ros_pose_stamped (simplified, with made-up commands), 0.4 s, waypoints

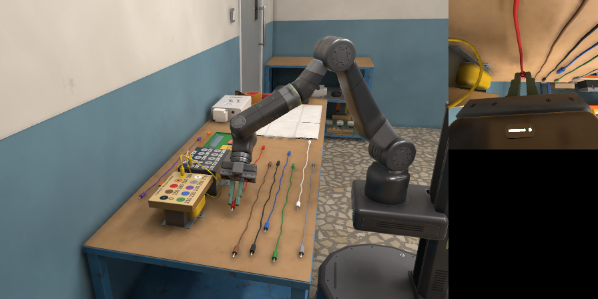R 545 372 45, -1 72 -70, -99 -8 -7, 11. Base. Camera 288 1344 628, 26 -89 -38, -96 -27 -3
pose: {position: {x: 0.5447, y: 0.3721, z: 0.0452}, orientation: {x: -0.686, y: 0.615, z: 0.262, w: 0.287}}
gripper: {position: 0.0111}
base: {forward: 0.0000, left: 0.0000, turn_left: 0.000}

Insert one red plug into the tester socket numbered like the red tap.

pose: {position: {x: 0.5430, y: 0.3552, z: 0.1021}, orientation: {x: -0.815, y: 0.512, z: 0.129, w: 0.238}}
gripper: {position: 0.0001}
